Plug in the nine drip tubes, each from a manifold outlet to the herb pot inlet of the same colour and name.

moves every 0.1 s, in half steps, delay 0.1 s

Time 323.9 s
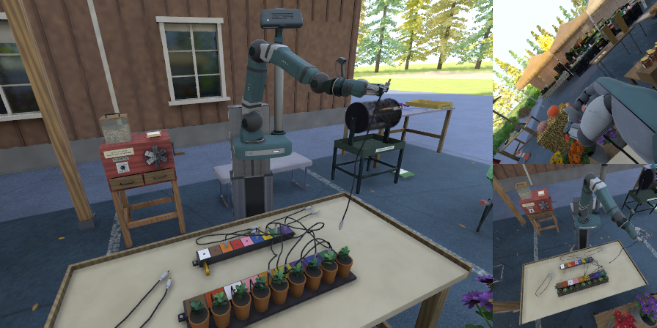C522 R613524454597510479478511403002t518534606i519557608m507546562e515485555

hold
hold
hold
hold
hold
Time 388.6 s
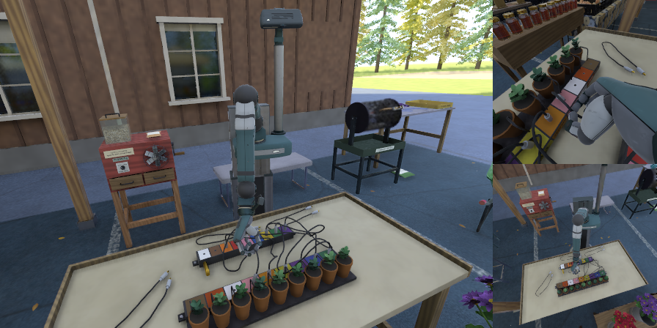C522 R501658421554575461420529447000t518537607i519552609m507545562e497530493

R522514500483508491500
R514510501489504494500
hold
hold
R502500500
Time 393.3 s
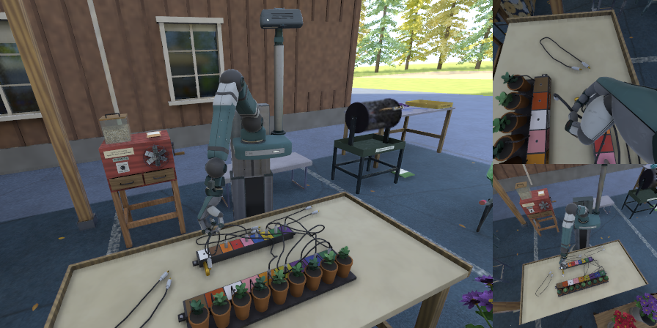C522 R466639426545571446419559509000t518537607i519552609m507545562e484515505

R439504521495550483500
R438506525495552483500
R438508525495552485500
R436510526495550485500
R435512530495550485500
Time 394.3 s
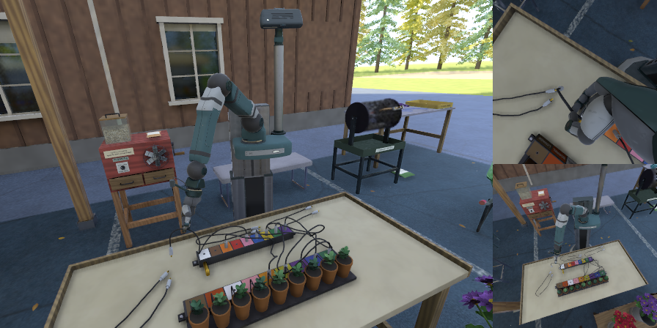C522 R434644437500557418469578554000t518537607i519552609m507545562e471518508

R477534512499516496500
R489534506
R499536504
R507534503
R512530502
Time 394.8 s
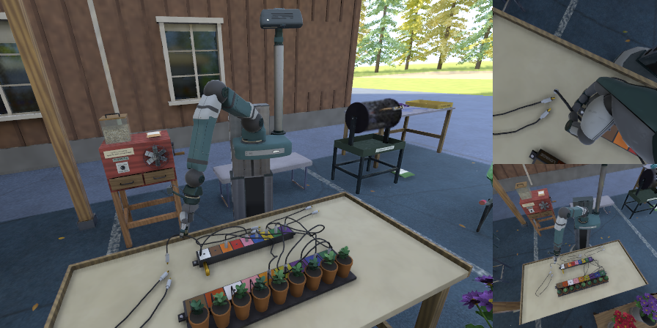C522 R431653439494556418477579556000t518537607i519552609m507545562e467525505

R516526501500498500500
R522524502500496500500
R526520503500496500500
R528518503500496500500
R528516503500496500500
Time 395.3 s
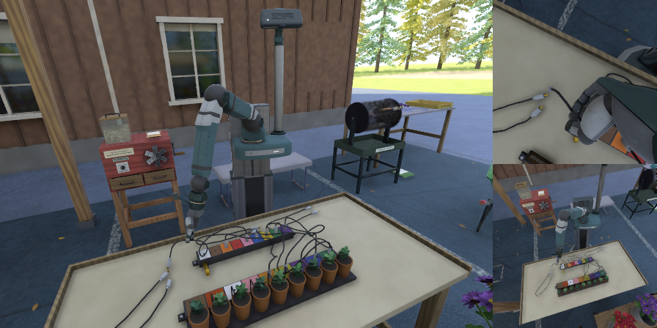C522 R436659440496556417476580555000t518537607i519552609m507545562e468529502

R528516503500494500500
R528518503500494500500
R528518503
R526516503500496500500
R524514503500496500500
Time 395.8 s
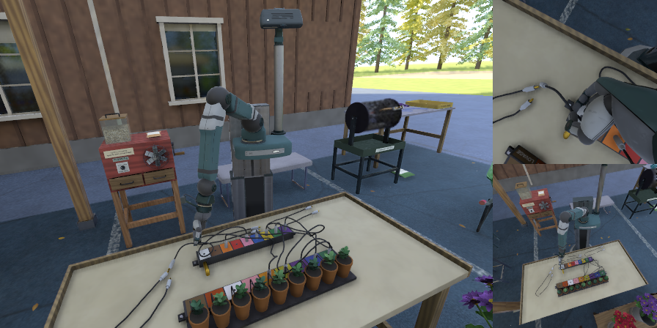C522 R443664440499556417473580554000t518537607i519552609m507545562e470531500

R520512502500496500500
R516510501
R512506500500498500500
R508504500500498500500
hold
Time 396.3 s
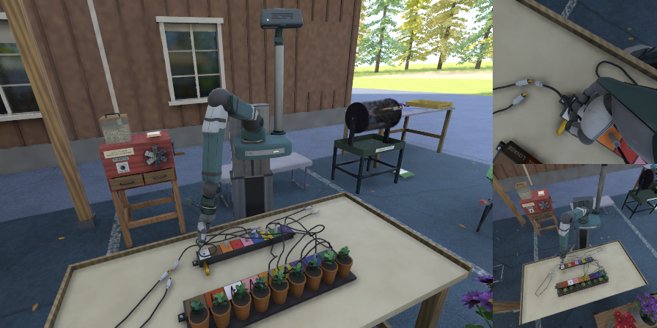C522 R448666441502556417472580554000t518537607i519552609m507545562e472532498

hold
hold
hold
R498496500
R494490499500502500500
R491482496
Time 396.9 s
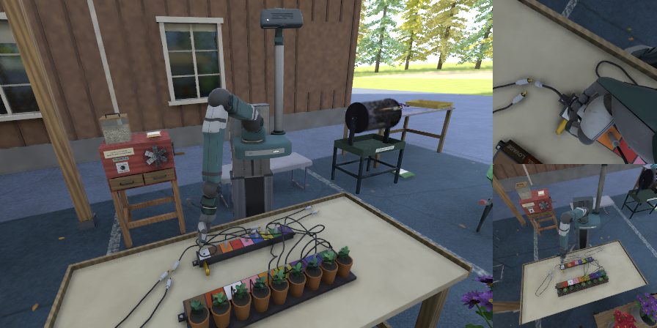C522 R448666441502556417472580554000t518537607i519552609m507545562e472532498

R485476495500504500500
R481468494500504498500
R477462493500506498500
R469458492500508498500
R461460492500510498500
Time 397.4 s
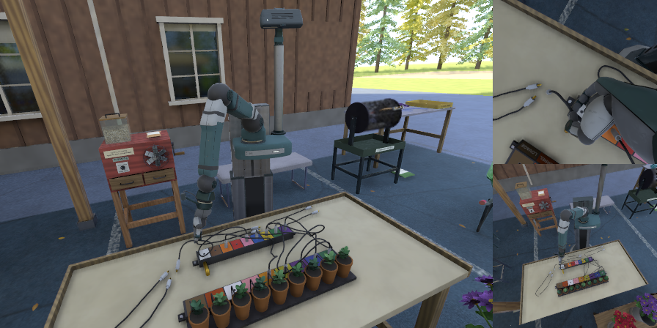C522 R443658439499556417475580555000t518537607i519552609m507545562e471527501

R454466493500510498500
R450474496500512498500
R443482499500514498500
R437488500500516498500
R432494503500516498500
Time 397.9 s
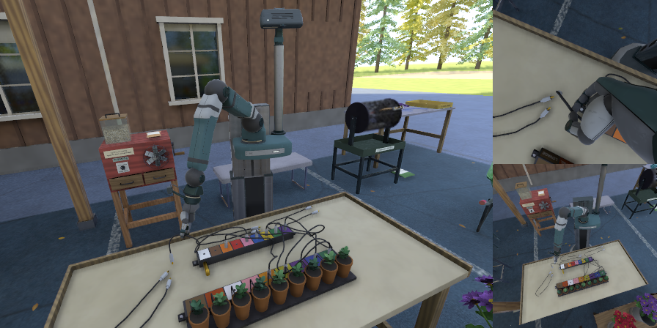C522 R430651438491557418482580558000t518537607i519552609m507545562e468524505

R432500503500516498500
R436504506500516498500
R442508505500514498500
R455512503500512500500
R465518503500508500500
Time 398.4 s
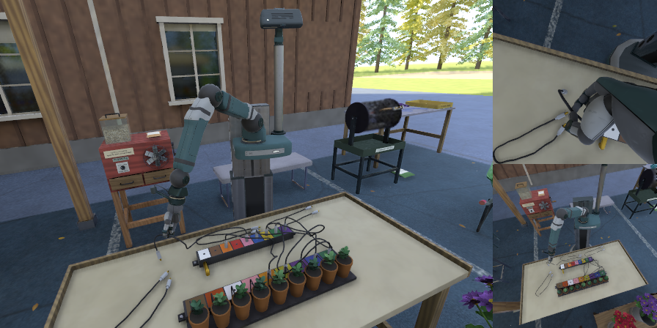C522 R413652439481558420492580560000t518537607i519552609m507545562e461528507

R479520504500506500500
R493522505
R507522505
R517526507500498500500
R523526507
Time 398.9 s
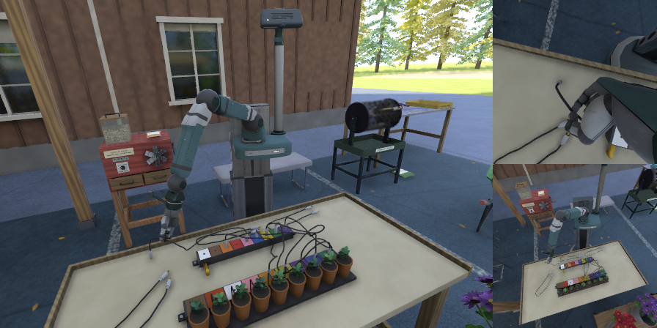C522 R411657440479557421494580560000t518537607i519552609m507545562e458533506

R527522507500496500500
R529522508500496500500
R531522508500496500500
R529524506500496500500
R529524506500496500500
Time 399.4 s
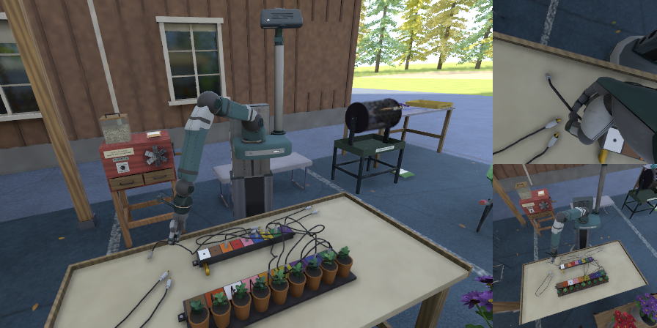C522 R418663442481557420493580559000t518537607i519552609m507545562e459535504

R529522506500496500500
R530522504500496500500
R531522506500496500500
R531522506500494500500
R529520506
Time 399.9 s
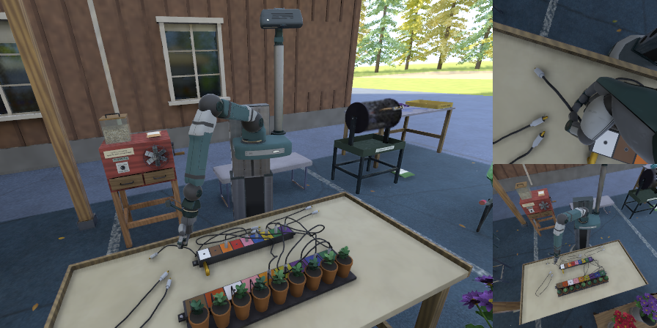C522 R426669443484557420490580559000t518537607i519552609m507545562e461538501

R526518505500496500500
R522514504
R518510503500498500500
R512508502500498500500
R508504500
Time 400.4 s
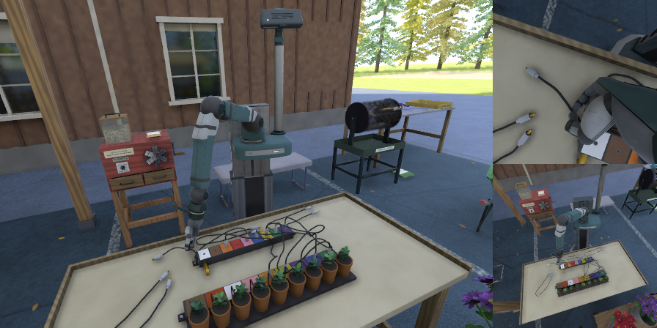C522 R432673444487557419489580559000t518537607i519552609m507545562e463539499

R504502499
hold
hold
Rt501507496i502493495m500500501
Rt500497499i500505498m500498503
Rt499486501i497519499m500498510
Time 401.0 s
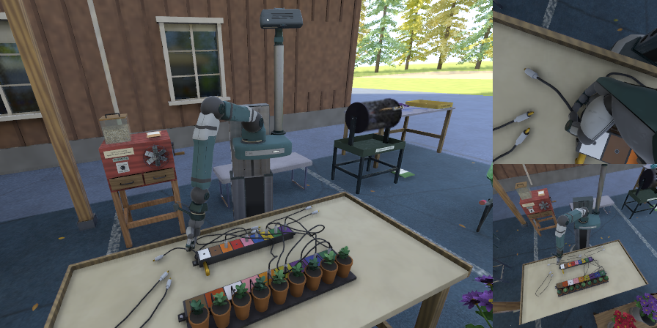C522 R432674444487557419488580559000t518537607i520552609m507545563e463540499

Rt498484500i496523500m500500508
Rt498482501i496520500m499501507
Rt499488500i498509499m499500504
Rt499495499
Rt500500499
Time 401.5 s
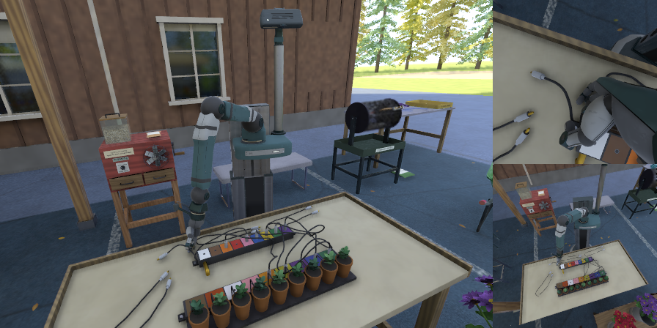C522 R432674444487557419488580559027t516518607i516576607m506544573e463540499

hold
Ri500500501
R502498502
R501496506
R498490510
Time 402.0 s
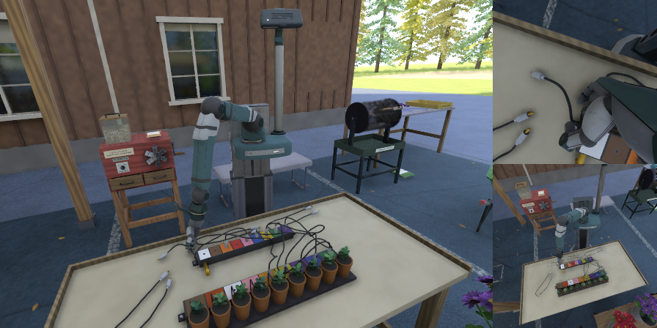C522 R432674444487557419488580559027t516518606i516576608m506543574e463540499

R497482514500502500500
R495468515500500500500
R490452518502496502500
R483448515502486509500
R476458508503470515500
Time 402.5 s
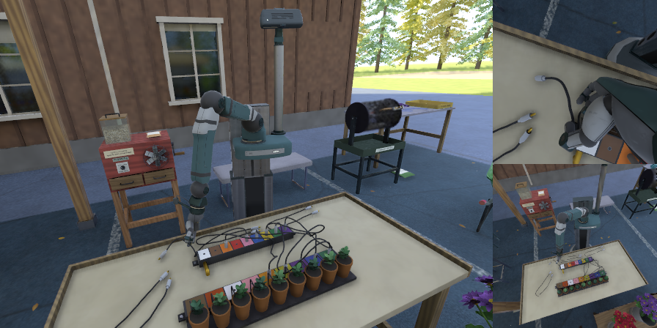C522 R431667448487557419487580559027t516518606i516576608m506543574e463533502

R472474499504452523500
R470488496506440530500
R471494494510434533500
R471494492512432535500
R469494492511432537500
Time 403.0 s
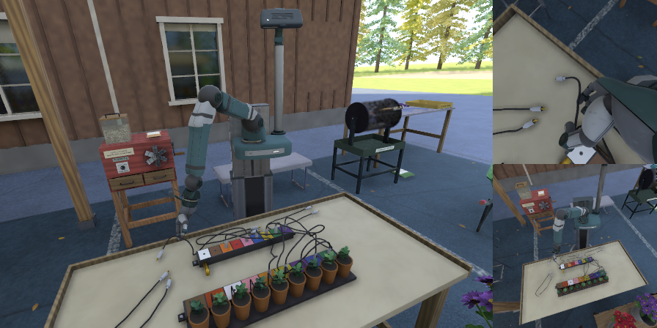C522 R425661448510561422448570548027t516518606i516576608m506543574e460529507

R471494490513432537500
R471494490515432540500
R473494491515434540500
R476494489517436540500
R478494490517438538500
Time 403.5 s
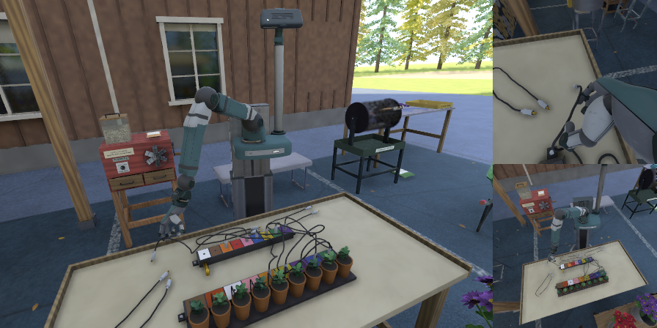C522 R419660447528577443409541510027t516518606i516576608m506543574e456531508

R481494492516446534500
R487496493512462525500
R493498497505478515500
R496500497503490507500
R500500500
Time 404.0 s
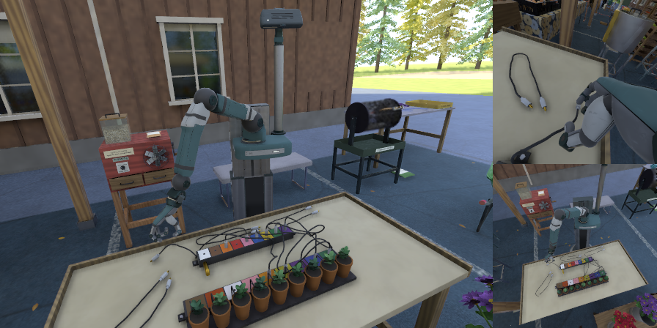C522 R414659445526590464405517474027t516518606i516576608m506543574e455532509

hold
hold
R500500500
R496502499501492506500
R492506498504484513500
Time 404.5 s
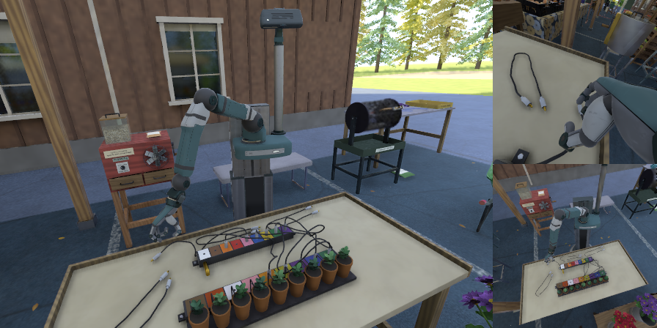C522 R414659445526590465405517473027t516518606i516576608m506543574e455532509

R487510495510470522500
R481514494514458531500
R477516493517450538500
R477518493519448540500
R479518494519448540500
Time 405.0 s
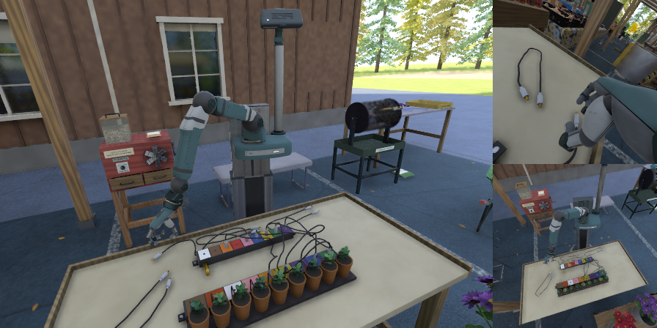C522 R410662445513597480415501447027t516518606i516576608m506543574e454536508

R479518494518450542500
R478520496520450543500
R478520496522450545500
R480520496522452545500
R480520496522454545500
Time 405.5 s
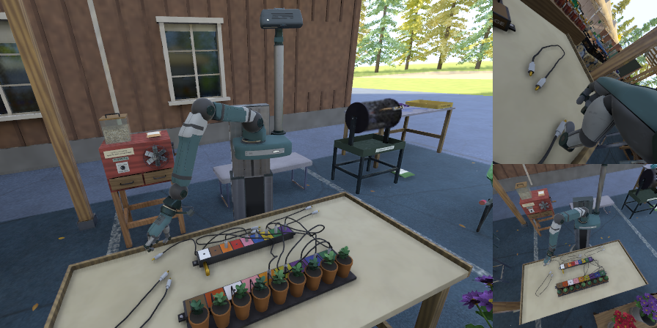C522 R403667444480598497451488414027t516518606i516576608m506543574e452542506

R480522496521454547500
R480522496523454547500
R480522498523458547500
R482520500522462543500
R486516499518472534500
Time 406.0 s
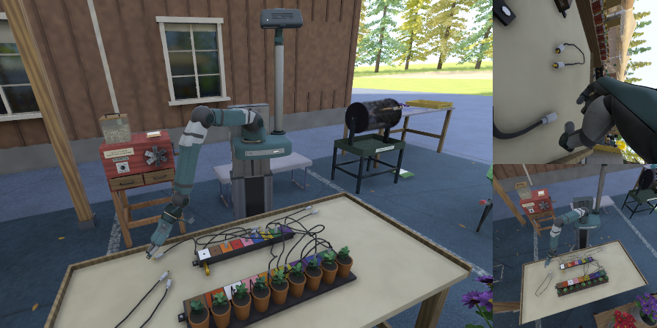C522 R396672443442582500494495400027t516518606i516576608m506543574e451550504

R490510500512480523500
R494506499506490513500
hold
R500500500
hold
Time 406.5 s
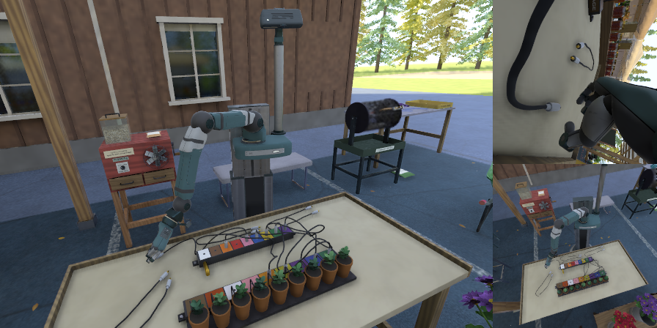C522 R393674443428570497509505401027t516518606i516576608m506543574e450555503

R504500503
R512506511497504493500
R521514518496508489500
R523518519496506491500
R523520517
R517522509
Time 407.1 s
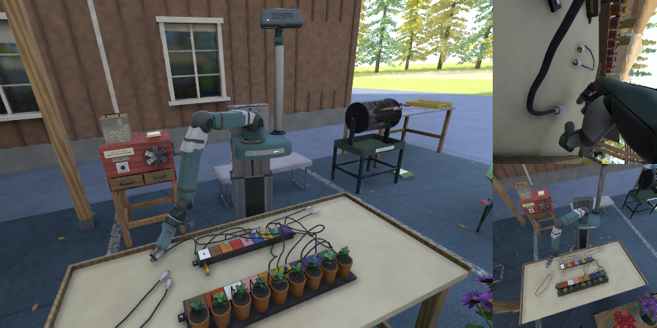C522 R397677446432573498506503400027t516518606i516576608m506543574e451554503

R509522504
R504516499
R503508494500498500500
R505504487
R506502481500496500500
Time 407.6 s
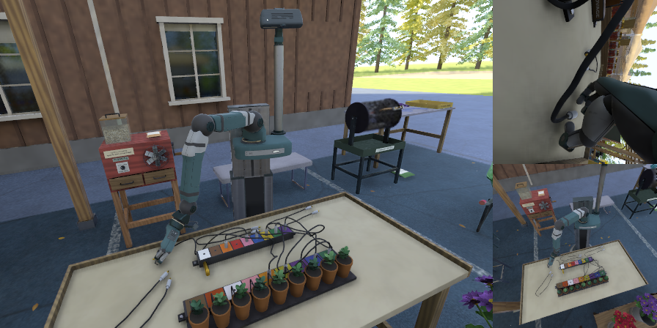C522 R399681447432573497506502400027t516518606i516576608m506543574e451558502

R506500479
R506500479500496500500
R506500479
R504500480500498500500
R502500488
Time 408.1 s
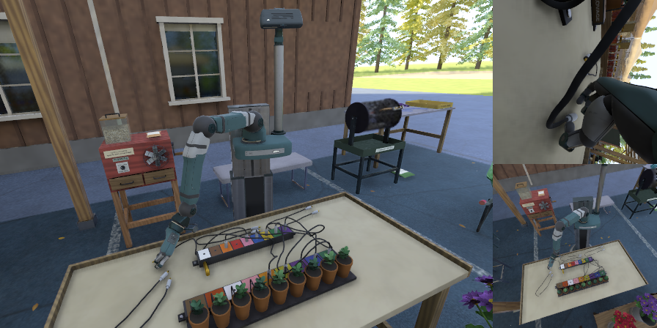C522 R400682442432573495509502400027t516518606i516576608m506543574e452559501

hold
hold
hold
R496500501t500505500i500495500
R489500502
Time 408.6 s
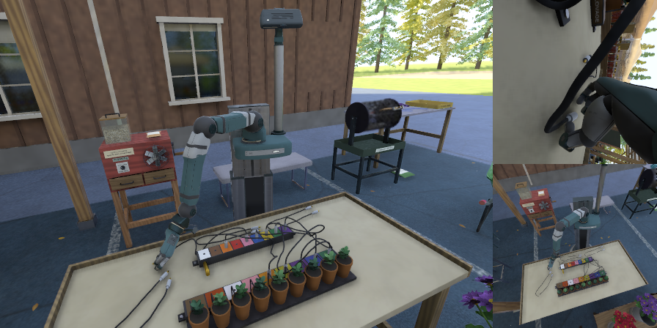C522 R401682440432573495510502400027t516518606i516576608m506543574e453560500

R489502506500502500500i501495500
R491502506i501495500
R493500507500502500500i501495500
R493500507t500498500i500495500
R494500509500502500500t500496500i500495500
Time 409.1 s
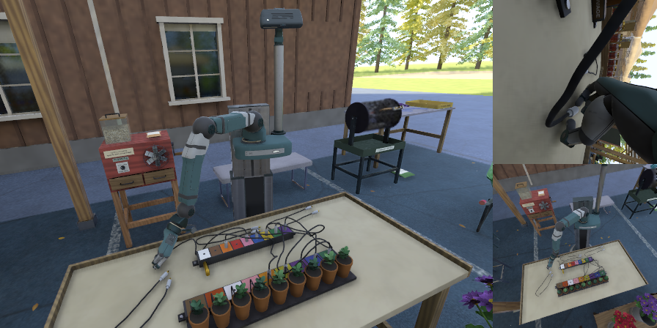C522 R398682441432573496508502400018t516523606i517569608m506543574e452560501

R494500509i501495500
R495500507500502500500i501495500
R495500507i501494500
R497502507i500495500
R497502507500502500500i500494500
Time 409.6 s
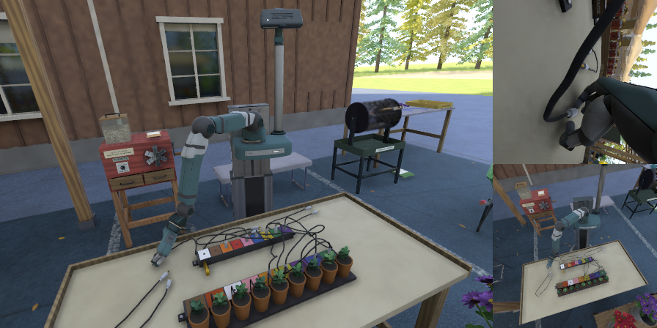C522 R397682443432573497507502400018t516519606i518562608m506543574e451560502

Ri500494500
R499500504i501494500
R500502502i501494499
Rt500502500i500498499
Rt500505499i500497498m500500498
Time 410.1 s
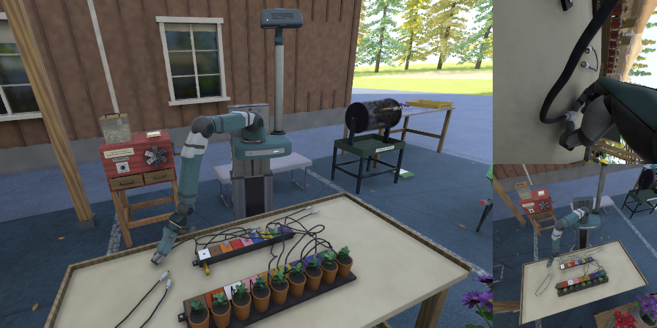C522 R397682444432573498506502400015t516519606i519554608m506543574e450560502

Rt501507499i501496497m501500497
Rt501506499i501495497
R496500499i501496498m500500497
R489500496t500501500i500497500m500500497
R480498490500502500500i500498500m500500497
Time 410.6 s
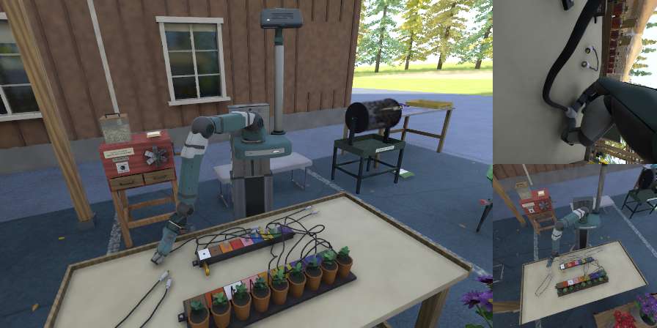C522 R396682444432573498506502400007t517526606i519551606m507543571e450560502

R468498486m500500497
R461500482500504500500t500501500i500498500m500501498
R459500482
R459498482500504500500
R461500482t501502499i501497498
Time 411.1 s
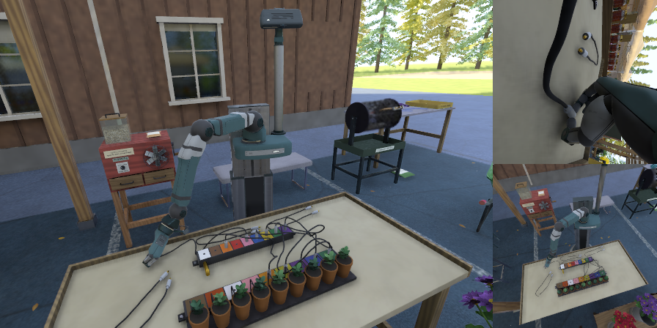C522 R388682441432574499504503400007t517526606i519550608m507544567e449564503

R466500485500502500500
R476500489500502500500
R487500493
R494500497
hold
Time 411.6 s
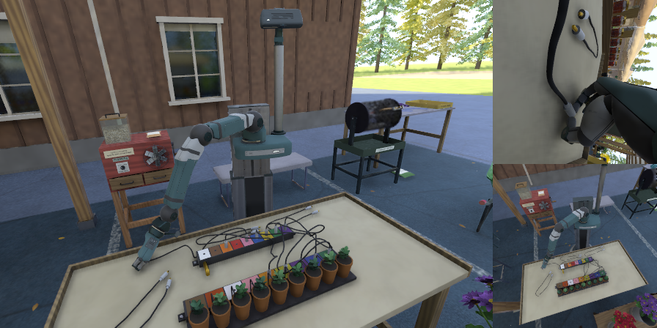C522 R381682437432574501502503400005t517527606i520549607m507544567e447569504

Rt500502500i500498500
Rt500502500i499500500
Rt500503500
Rt500504501i499504502m500500508
Rt500504501
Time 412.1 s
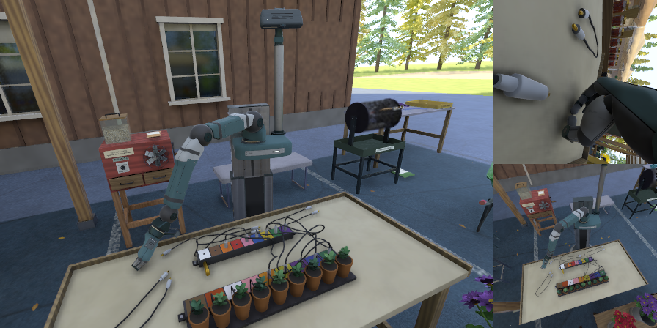C522 R380682437432574501502503400002t517529606i520547606m507544567e447569504

Rt500506501i499505502m500500503
R500490500t500493500i498519500m499500502
R500478500t499485500i497528499
R504458501498502498500t498485500i497522499
R510438502497506493500t499491500i499510499m500500501
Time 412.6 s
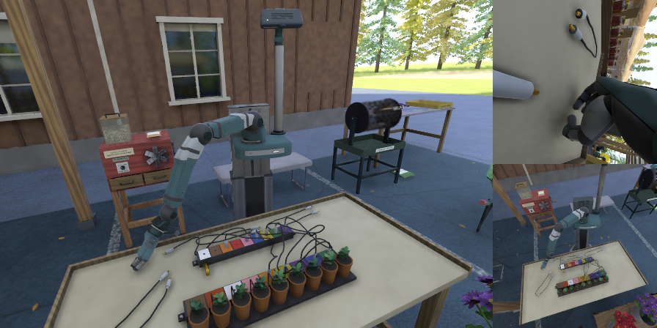C522 R380680437432574501502503400013t517527607i518566608m506543574e447567504

R523428507493512482500i500501500
R541432510489522471500
R554438515487530461500
R562442516486536455500
R564448518487538453500
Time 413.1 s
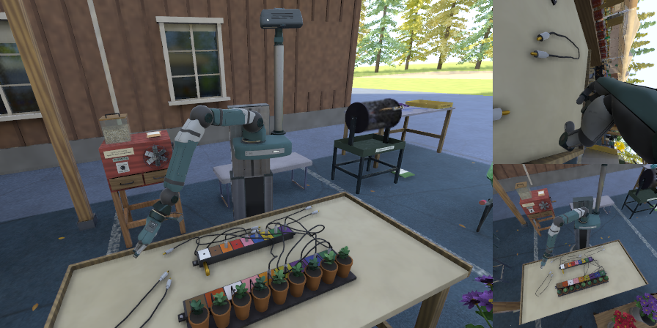C522 R389664439448585503487496401026t516518607i517576607m506543574e450547506

R562452518488540455500
R552462514491534464500
R537472509493524474500
R520486504497514485500
R508494502
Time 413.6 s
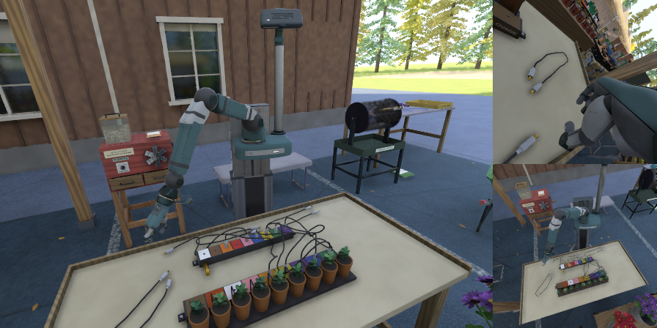C522 R404654443481598504457496410026t516518607i517576607m506543574e456531509

hold
hold
R500502500500498502500i500499500
R503512507502490509500t501510500i501489501
R507522516505480517500t500506499i500495499m500500499
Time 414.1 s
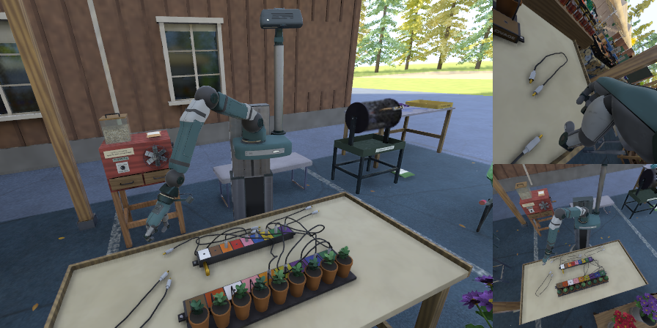C522 R405653444483599504455496411026t516518607i517575607m506543574e456530509

R515538529509468528500t500503499i500497500m500500499
R519550536511460539500t500503499i500497499
R521556541512456543500t500507498i502488496m500500498
R520558543514458545500t500502500i500496500m500500501
R519558540514460545500t501502501i500499501m500500501
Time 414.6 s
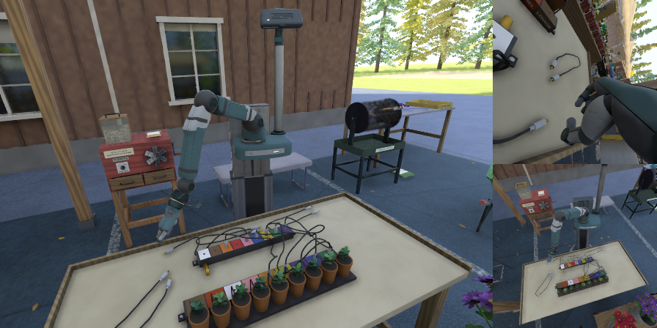C522 R408663451456590503483496401013t517527606i518566607m506543573e455535507

R517558538514466541500t501503499i500497500m500500501
R511558529509476528500t501511496i502488495m500500497
R507556518505488515500t500501499i500498499m500501500
R502544509t500497502i499505502m500500501
R501526504500498502500
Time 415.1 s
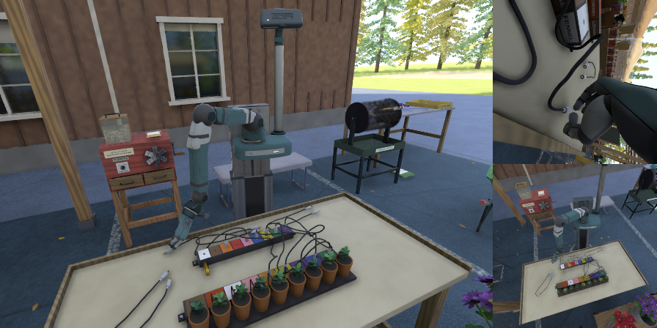C522 R411677459431573497509504400000t518535604i519556604m506543572e453549503

R502512502i499505502
R500504500500500500500
R500500500
hold
Rt500505500i501495500
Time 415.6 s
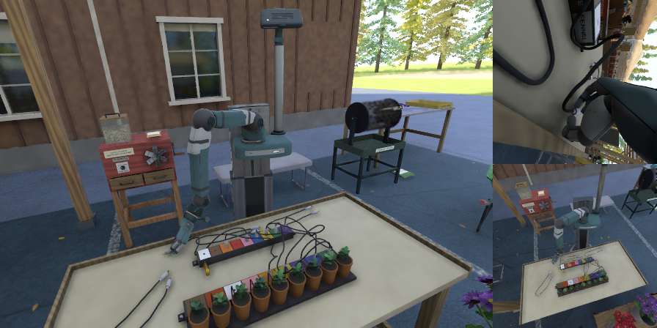C522 R411681459431572497510504401010t518529607i518565608m506543574e452552503

R500504502
R498506502
R498506502i500495500
R500506502t500501500i499500500
Rt500501500
